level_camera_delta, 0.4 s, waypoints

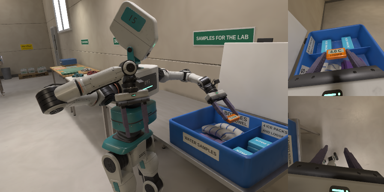R -52 374 768, 8 98 -19, -93 0 -37, 69. L 464 475 1108, 40 64 -65, -85 0 -53, 84. Base. Camera 687, -2 28 96, 100 7 0

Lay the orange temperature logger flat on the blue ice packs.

R500500500 L500545353485500490494 B500500500
